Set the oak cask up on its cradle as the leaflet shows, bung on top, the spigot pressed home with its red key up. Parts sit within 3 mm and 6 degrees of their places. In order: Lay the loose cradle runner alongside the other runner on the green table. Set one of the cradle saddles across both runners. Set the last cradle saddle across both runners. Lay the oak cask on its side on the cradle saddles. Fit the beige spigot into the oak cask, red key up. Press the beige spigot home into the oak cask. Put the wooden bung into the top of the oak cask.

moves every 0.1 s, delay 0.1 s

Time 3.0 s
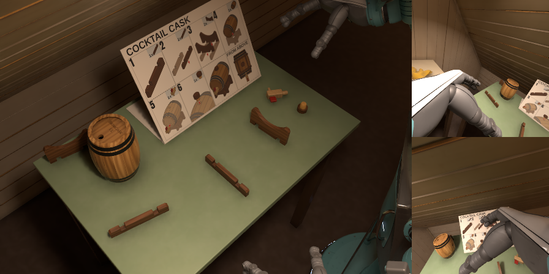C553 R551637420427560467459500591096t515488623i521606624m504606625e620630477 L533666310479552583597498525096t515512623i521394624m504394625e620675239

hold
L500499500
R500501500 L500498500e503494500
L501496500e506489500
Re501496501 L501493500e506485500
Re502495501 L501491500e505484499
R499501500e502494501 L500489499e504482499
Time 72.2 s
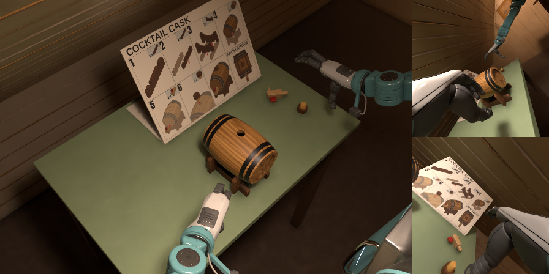C553 R578707454466586537441450563096t515464606i521629607m504631608e677653410 L510706354515587548475550417033t515477625i521429625m504429626e483647248

R496502507495504499500t500507507i500492506m500492506 L501498501502498494500t500504500i500496500m500496500
R492503511492507498500t500512510i500488510m500488510 L502498501502497490500i500496500
R489504515489509498500t500511509i500488510m500488510 L502498501503497487500
R488505518487511498500t501509506i500488508m500488508 L502497501504496484500
R487506519487511498500t501506503i500486508m500487508 L502496501505495483500
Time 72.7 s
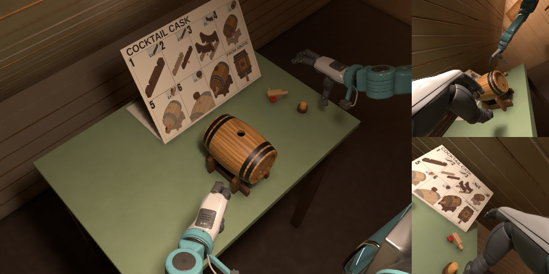C553 R575709459472592528448461576096t515475616i521618618m504619618e669655413 L511705354527581552488556418041t515481625i521425625m504425626e489655243

R486506519486512497500t500504502i500486507m500487506 L502497502505495483500
R486506519486512497500t500504502i500488505m500488504 L502497502505495483500
R487506519486512497500t500505503i500488502m500488501 L502497502505495482500
R487506519487512498500t500508504i500490500m500489500 L503497501505495482500
R488506518488511498500t500508504i500489500m500488500 L503497501505495483500
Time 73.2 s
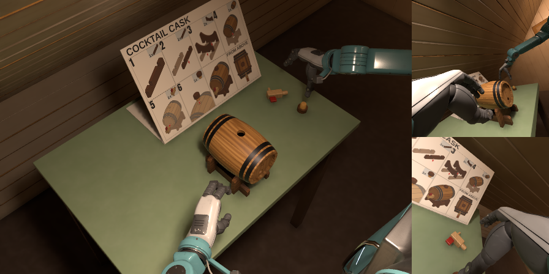C553 R568713469480598509465485593096t515483620i521597626m504600625e652657417 L513702355546564562515563424041t515481625i521425625m504425626e498666240

R489509516489509498500t500510504i500489500m500487501 L503497502505494483500
R490517511492506499500t500510502i500488500m500488500 L503497502505494483500
R492525505496504499500t500510501i500489500m500488500e479506498 L504497502505495483500
R495524501t500509500i500490500m500489500 L504497501505495482500
R497518500500501500500t500511500i500495500m500495500 L503498501505495482500
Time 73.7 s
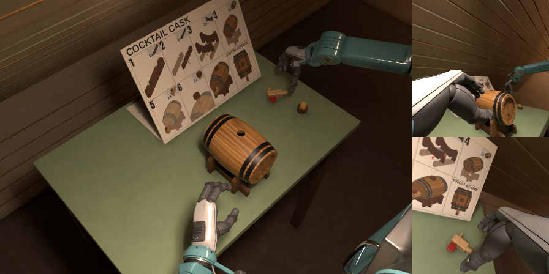C553 R562721474483599496477500597069t515497625i521581626m504581625e639660418 L515700357556542572542561432041t515481625i521425625m504425626e507676239

R499510499t500512500i500496500m500496500 L504498502505495483500
R499504500t500512500m500498500 L504497502505495483500
Rt500511500 L504497502505495483500
Rt500503500i500496500m500498500 L504498502505495482500
R500500500t501519497i500486497m500493498 L505498502504495482500
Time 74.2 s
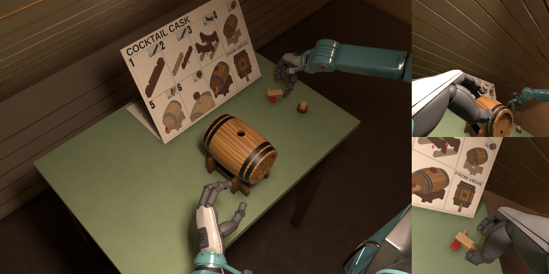C553 R562725474483598496478500597047t515513625i521575626m504576625e638661417 L517697358558516580566549442041t515481625i521425625m504425626e518683240

Rt500503500i500501500m500500499 L505497502504495483500
Rt500512498i500496499m500497499 L505497502505495483500
Rt499496501i500508501m500504501 L505497502505495483500
L505497502505495483500
L506497502505495482500
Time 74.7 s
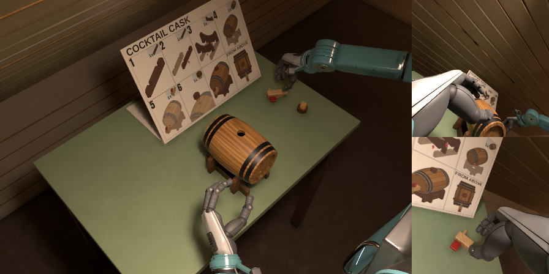C553 R562725474483598496478500597035t515522624i521572625m504573625e638661417 L520695359552491585583529452041t515481625i521425625m504425626e530689241

L505497502505495482500
L505497502505495483500e531508506
L506497502505495483500
L506497502505495483500
L505497502504496484500
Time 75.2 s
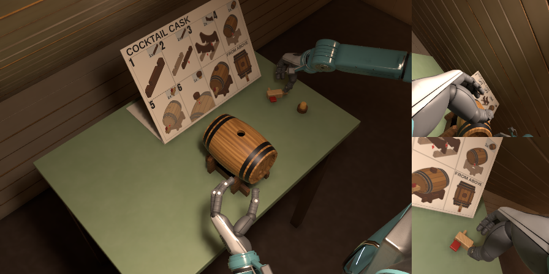C553 R562725474483598496478500597041t515519624i521575625m504575625e638661417 L522692360537468587593504462041t515481625i521425625m504425626e546693244

L505497502503496486500
L504498502502497490500
L502498501502498493500
hold
hold
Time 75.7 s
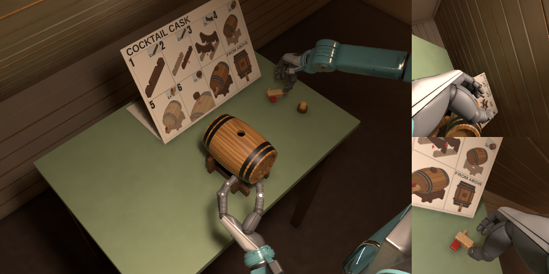C553 R562725474483598496478500597041t515519624i521575625m504575625e638661417 L523691361525458587593487467041t515481625i521425625m504425626e554694246

R499507500
R498514500500501500500
R497517499
R497516500500502500500t500504500i500498500m500498500
R497516500t500507500i500492500m500492500 L501500500
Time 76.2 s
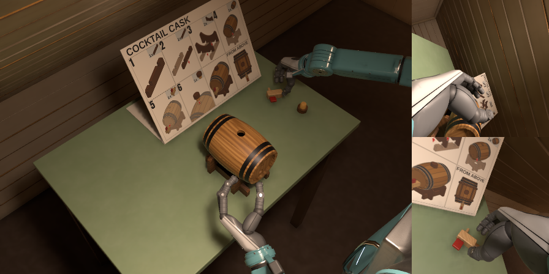C553 R561731474483598496479500598041t515519624i521575625m504575625e634663415 L523691361525458587593487467041t515481625i521425625m504425626e554694246

R498514500500502500500i500490500m500489500
R499509499500501500500t500505500i500496500m500495500
Rt500504500i500496500m500495500
Rt500501500i500499500m500499500
Rt501505498i500496499m500498499
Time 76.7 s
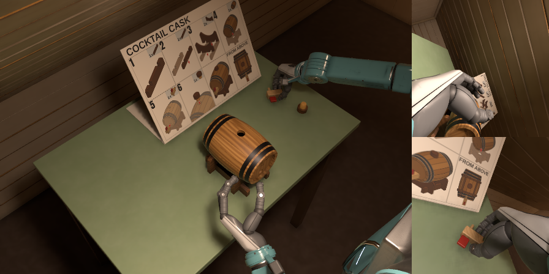C553 R560736474483598496481500598024t515527625i521566625m504566625e632665414 L523691361525458587593487467041t515481625i521425625m504425626e554694246

Rt500504500i500496500m500496500
Rt500504500i500496500m500496500
Rt500497501i500502501
Rt500503499i500499499m500500499
Rt501509497i500495498m500499499
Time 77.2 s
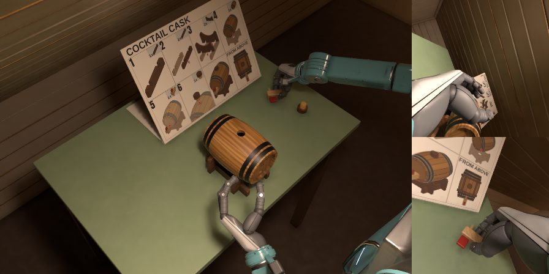C553 R560735474483598496481500598021t515528625i521564626m504563625e632665414 L523691361525458587593487467041t515481625i521425625m504425626e554694246

Rt501516495i500491497m500498498
Rm500496499
Ri499491497m500495498
hold
hold
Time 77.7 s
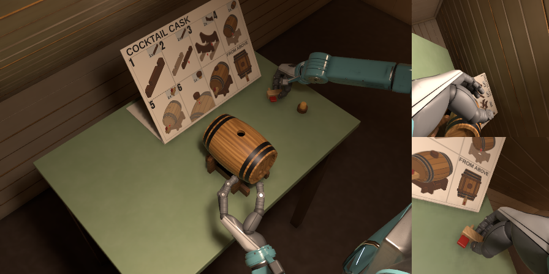C553 R560736474483598496481500598017t515531623i521563625m504563625e632665414 L523691361525458587593487467041t515481625i521425625m504425626e554694246

hold
hold
R499500501
hold
hold
hold
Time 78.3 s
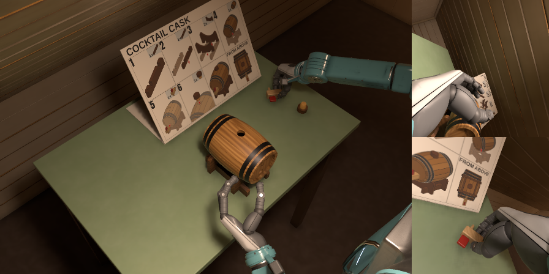C553 R560736474483598496481500598017t515531623i520563625m504563625e632665414 L523691361525458587593487467041t515481625i521425625m504425626e554694246

R501491500 L501498505
R500480499 L502496510
R498470493502499503500 L503495511
R496465485504498506500 L503496508
R494468472506497510500e533498501 L502497505
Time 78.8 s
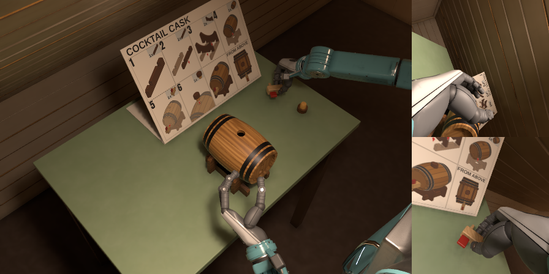C553 R559726472480598498480498598017t515531623i520563625m504563625e639663415 L524689364525458587593487467041t515481625i521425625m504425626e555695249

R491473463508496514500e533503496
R490478458510495515500e530508491 L500499501500499500500
R489478458510495516500 L500500500
R489479457510494516500
R490480458510494516500
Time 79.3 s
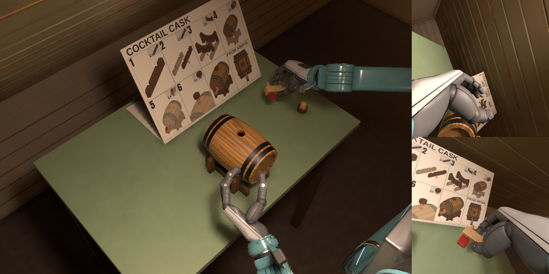C553 R554712452456589512476476594017t515531623i520563625m504563625e654667411 L525688365524457587594487468041t515481625i521425625m504425626e556695250

R489481458509495516500
R489482458509495516500e509517482
R488483458510495516500e506518480
R489485458510495516500e504520477
R489486459510495515500e501522475
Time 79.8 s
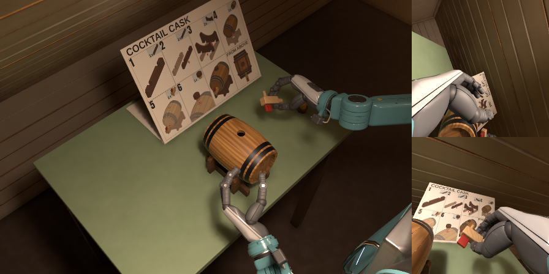C553 R547701430431569521478452585017t515531623i520563625m504563625e659677400 L525689365524457587594487468041t515481625i521425625m504425626e556695250

R489487459510495515500e499521474
R488488459510495516500e497520474
R488488459511495516500
R489490460511495516500
R489491459510495516500
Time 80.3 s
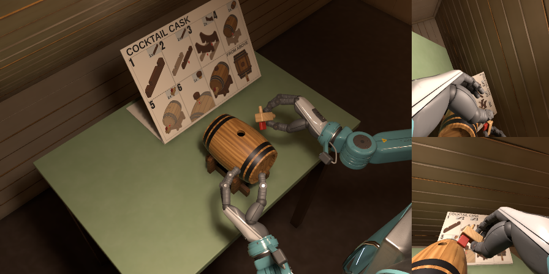C553 R540693409413543525488432573017t515531623i520563625m504563625e657687386 L525689365524457587594487468041t515481625i521425625m504425626e556695250

R488491459510495515500e485510486
R488490460510495515500
R489491464510495515500
R490492468509495513500
R492494476506496509500
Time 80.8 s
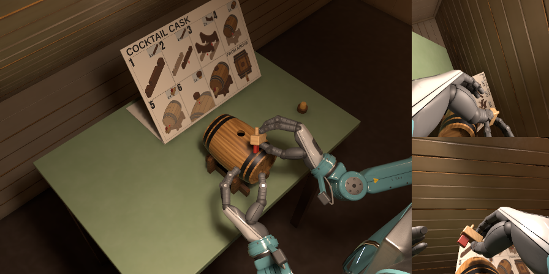C553 R534687388403513521502419559017t515531623i520563625m504563625e648692380 L525689365524457587594487468041t515481625i521425625m504425626e556695250

R495496485504498506500
R498498493
R499500497
R500500499500499500500
hold
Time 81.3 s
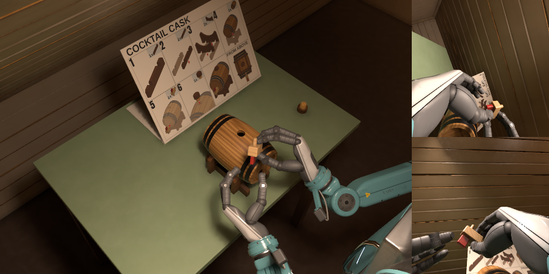C553 R532686382402504519507417555017t515531623i520563625m504563625e645692379 L525689365524457587594487468041t515481625i521425625m504425626e556695250

hold
hold
L501496506498500498500
L503492512497500496500
L504491515497500496500
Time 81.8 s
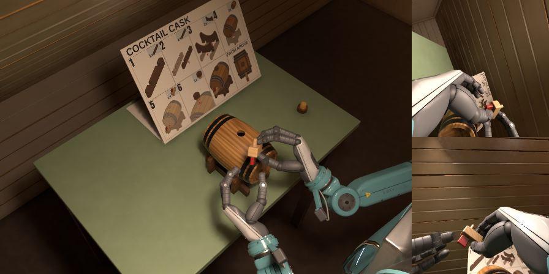C553 R532686382402504519507417555017t515531623i520563625m504563625e645692379 L525687367523459588593484468041t515481625i521425625m504425626e559695252

L504492514497500497500t500495500i500503500m500503500
L503493513t500493500i500508500m500509500
L503494513i500510500m500506500
L503495512t500494500i500505500m500506500
L503495510t500498500i500502500m500502500
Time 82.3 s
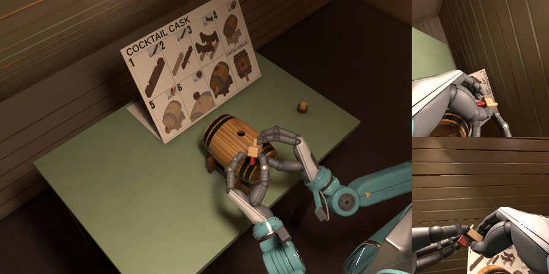C553 R532686382402504519507417555017t515531623i520563625m504563625e645692379 L527684374522461589593480469028t515475625i521433625m504432626e563696258

L502497506t500494498i500503499m500503499
Lt500498500i500502500m500503500
Lt500494498i500503499m500503499
Lt501488497i500507498m500504499
Lt501480493i499512496m500506497
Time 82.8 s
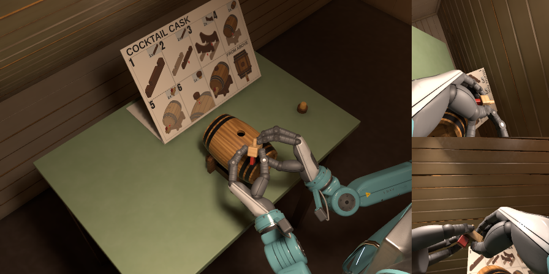C553 R532686382402504519507417555017t515531623i520563625m504563625e645692379 L527683376522461589593480469020t516470624i521436625m504435625e564696260

Lt501482494
L499500500m500506498
hold
hold
Li500511497
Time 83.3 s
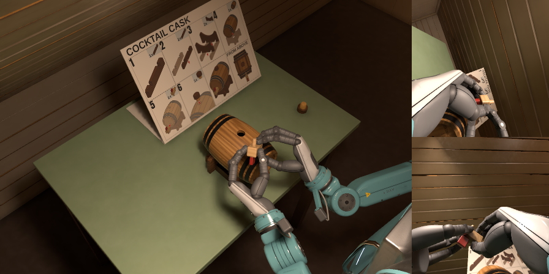C553 R532686382402504519507417555017t515531623i520563625m504563625e645692379 L527683377522461589593480469017t515468623i520437624m504436625e564696260

L500500500
hold
Rt500507498i500496499m500497499
R501500500t499500500i500499500m500500501
Rt500499500i500501500m500501500
R502500500t500499500i500502500m500502500
R506500499t500498500i500503500m500503500
R512500498t500498500i500503500m500503500
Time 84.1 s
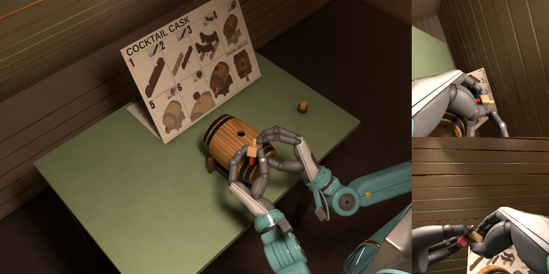C553 R533686382402504519507417555021t515528624i520565625m504565625e646692380 L527683377522461589593480469017t515468623i521437625m504436625e564696260

R519499497t500493500i500505500m500506500 L500500499499500502500
R525499498500500498500i500505500m500506500 L501502498499501504500
R524501502501499494500 L501504497498503508500
R515502509501497490500i501503500 L502505497498504511500
R507503514501496487500 L502506496497505514500
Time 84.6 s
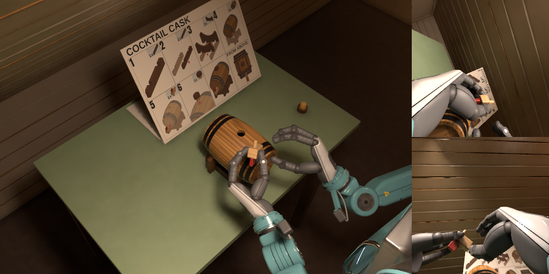C553 R543686382402510518501416554035t515522624i521571625m504572625e658688383 L528684376527465589593487466017t515468623i521437625m504436625e558696257

R504504517501496484500 L503506495497505516500
R504505519501496483500 L503506494497505517500
R504504519501495482500 L503506495497506517500
R504504519501495482500 L503507495496506518500
R504504519501496483500 L503507495496506518500
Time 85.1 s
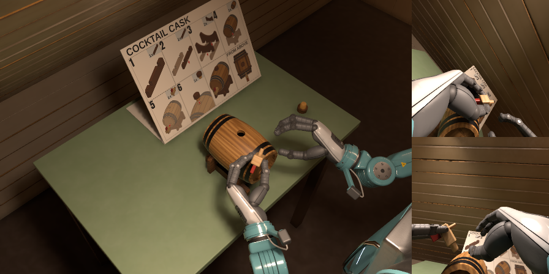C553 R546689391409539510471419552036t515521624i521572625m504572625e667679392 L530688373544481587590513457017t515468623i521437625m504436625e542695251

R504504519501496483500 L503506495497506517500
R504505518501495482500 L503506495497506517500
R503505518500495482500 L504507495497506517500
R503505518500496482500 L504506495496506517500
R503505519501496482500 L504506495496505517500
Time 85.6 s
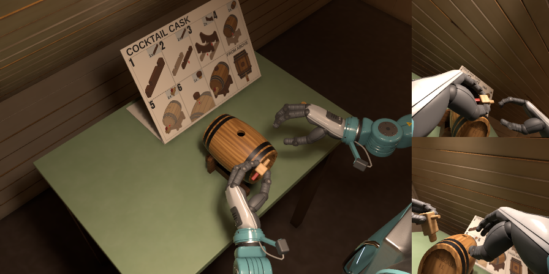C553 R548693400425566504443433547036t515521624i521572625m504572625e668666406 L533692370556502583576537447017t515468623i521437625m504436625e529691248

R503506519501495482500 L504506494497505517500
R503506519500495482500 L505506495497506517500
R503506519500496482500 L504506495497506517500
R503506519501496482500 L504506495496506517500
R503506519501495482500 L505506496496506518500
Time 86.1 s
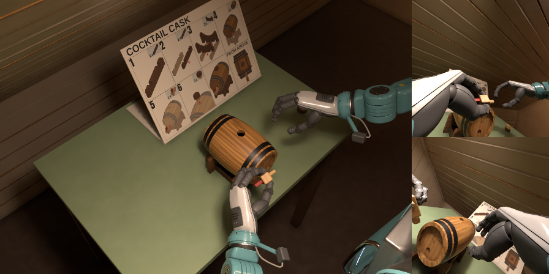C553 R551697410450587500420455540036t515521624i521572625m504572625e663650418 L535697367560526576556555437017t515468623i521437625m504436625e518686246

R503505518500495482500 L505505497497506518500
R503505518500496482500 L505506497497506517500
R502506517501496483500 L506506498496506517500
R501505515501496485500 L506506499496506517500
R501504512500497488500e485484507 L506506500497506517500
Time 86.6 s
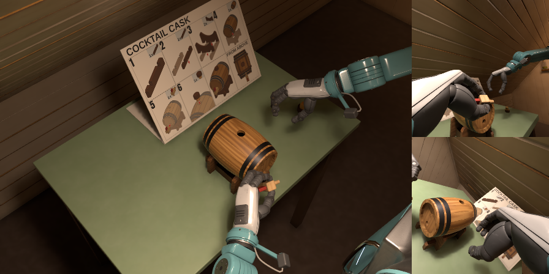C553 R554700420480598499407482532036t515521624i521572625m504572625e655638424 L538701365555550567529564429017t515468623i521437625m504436625e507679247

R501503508500498492500 L506506501497506517500
R501501504500499495500 L507506502496506517500
L507506502496506517500
R500500501 L507506503497505517500
L507507504497505517500
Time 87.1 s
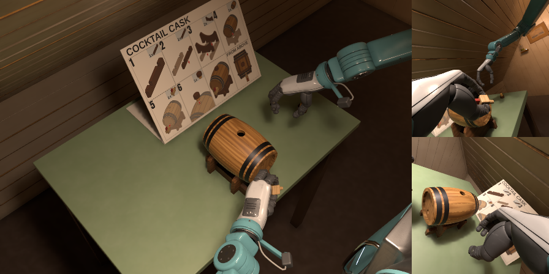C553 R554701423491600498405492530036t515521624i521572625m504572625e652635425 L541705366542570558500564423017t515468623i521437625m504436625e496672254

L508507505496506517500
L508507505496506517500
L508507505496506517500
L508507504497506517500e484480531
L508507504497506518500e487480532
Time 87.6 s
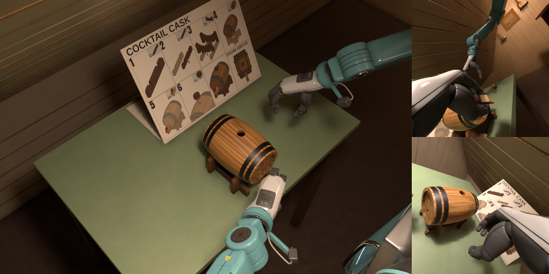C553 R554701423491600498405492530036t515521624i521572625m504572625e652635425 L544710368523584550473555421017t515468623i521437625m504436625e487663268

L508507505496506518500e491482532
L508507504496506517500e494484532
L508507504496505517500t501484495i500512496
L508508504496505517500
R500500500 L509508505496506517500
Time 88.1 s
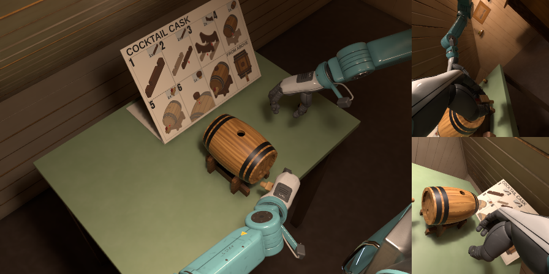C553 R554701423491600498405492530036t515521624i521572625m504572625e652635425 L547714370500590543450537422017t515468623i521437625m504436625e485655285

L509508505496506517500
L508508504497506517500
L508508504497506517500
L508508504496505517500
L507507504497504515500e513490531
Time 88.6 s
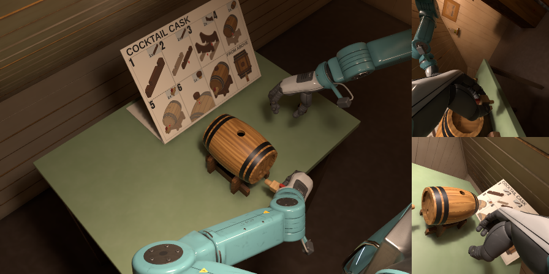C553 R554701423491600498405492530036t515521624i521572625m504572625e652635425 L551718372475589539433513427017t515469624i521437625m504436625e489650303

L504506505498504512500e511491525
L500504506498503508500e508494516
L495502508e503495508
L492500509500500501500
hold
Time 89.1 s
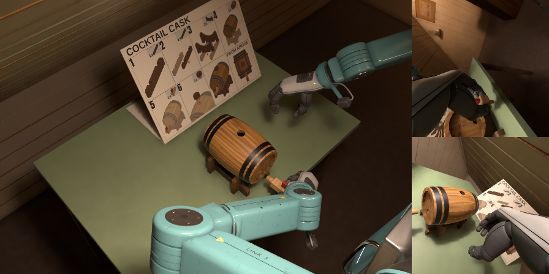C553 R554701423491600498405492530036t515521624i521572625m504572625e652635425 L550721375463585537429500430017t515469624i521437625m504436625e492647310

L498500502
hold
hold
hold
Rt505502501i500504501m500501500
Rt528515499i501521500m500514503
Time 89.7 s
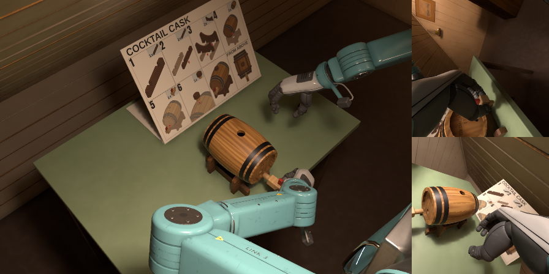C553 R554701423491600498405492530036t515522624i521573625m504572625e652635425 L549721376463585538429500430017t515469624i521437625m504436625e492646310

Rt548535487i503548490m500539502
Rt548554469i504557480m501559492
Rt524563456i504548474m501561479
Rt497553460m501539480
Ri501511489
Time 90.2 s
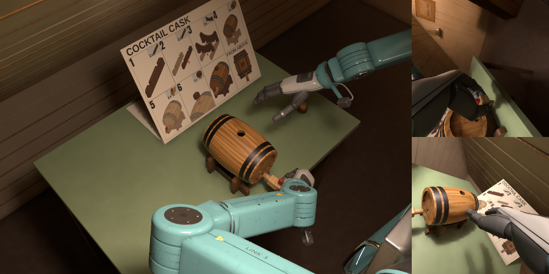C553 R554701423491600498405492530036t570589584i526638602m504642612e652635425 L549721376463585538429500430017t515469624i521437625m504436625e492646310

Rt494511490i500501499m500504497
Rt496502500i499484510m500491506
Rt502498502i497459514m500468512
Rt502496504i497449506m500448507
Rt502496503i498457496m500450496
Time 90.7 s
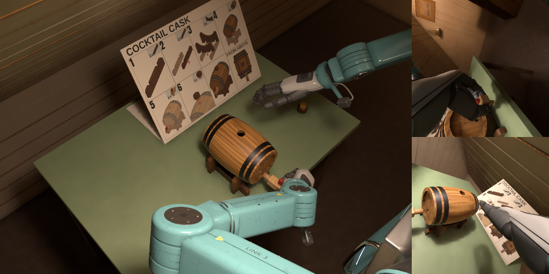C553 R554701423491600498405492530000t562600577i524604613m504616620e652635425 L549721376463585538429500430017t515469624i521437625m504436625e492646310

Rt502497502i499478494m500470493
Rt503498500i500491495
Rt502498501m500496497
hold
R497499499500501499500
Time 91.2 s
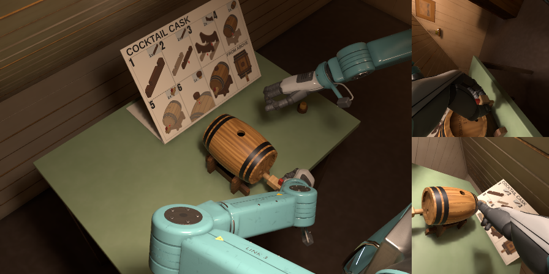C553 R554701423491600498405492530000t564596579i523580605m505584611e652635425 L549721376463585538429500430017t515469624i521437625m504436625e492646310

R490499498500504499500
R481498496500508499500
R473497493500512498500
R466495492500516498500
R462495491500518498500
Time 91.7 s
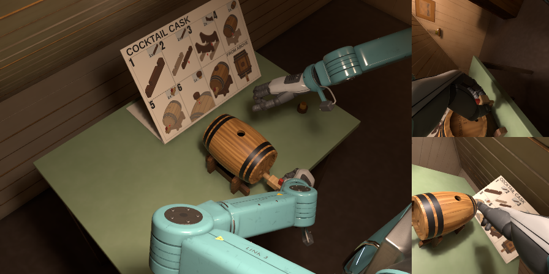C553 R543700421494600499411495546000t564595580i523580605m504584611e638638426 L549721376463585537429500430017t515469624i521437625m504436625e492646310

R460495491500518498500e448505494
R459495491500518498500e446502490 L499500501
R459495491501518498500 L499500501501501499500
R460495491501518498500 L499500501
R463497491500517498500 L499501501501501498500
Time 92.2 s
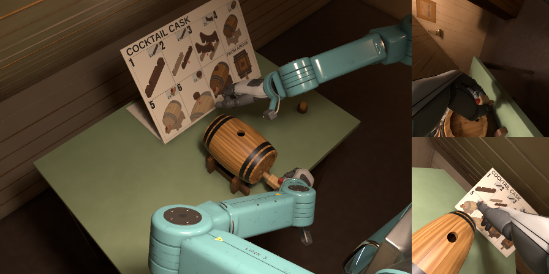C553 R522697416498600500432498573000t564595580i523580605m504584611e610641419 L549721377464585539428501430017t515469624i521437625m504436625e492647310

R467501492500515498500 L498501502
R475510494500512499500 L498501502501500499500
R485522496501507499500 L498500502501500499500
R494528499501503500500e490511489 L499500501501500498500
R498527500 L499500501
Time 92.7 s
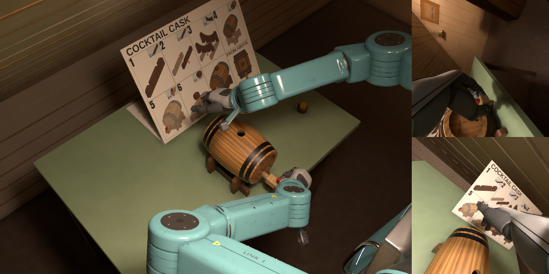C553 R511705413501600501446500584000t564595580i523580605m504584611e595645409 L548721378467585540428504431017t515469624i521437625m504436625e491647308

R501520499 L499500501501501499500
R503513497
R504507496
R505503496
R505501496
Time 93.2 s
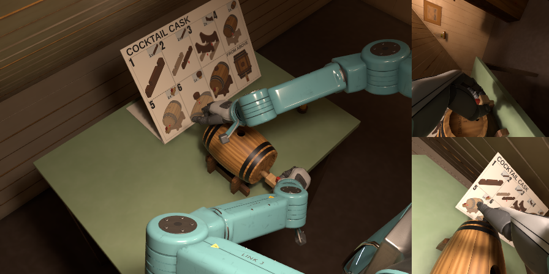C553 R512711412500600501446499584000t564595580i523580605m504584611e596648408 L548721378468585541427506432017t515469624i521437625m504436625e491648307

hold
hold
hold
L500500501500499500500
R500498498499500500500 L499500501
L498500502500499501500
